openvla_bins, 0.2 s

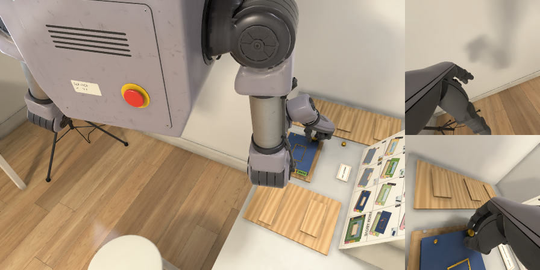R 408 10 1111, 5 69 72, 93 -29 22, 19, tips 15 30 124, 22 64 125, 5 64 125, -11 40 66, -27 38 59. L -336 -247 1257, 5 68 73, -28 71 -65, 96, tips 15 12 123, 26 -105 124, 5 -106 125, -16 -106 122, -40 -102 103. Base. Camera 1619, -5 -69 -73

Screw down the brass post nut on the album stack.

128 128 127 124 75 71 53 128 128 128 128 128 128 128 129 128 128 128 128 128 128 128 128 128 128 128 128 128 255 128 128 128 128 128 128 128 128 128 128 128 128 128 128 128 128 128 128
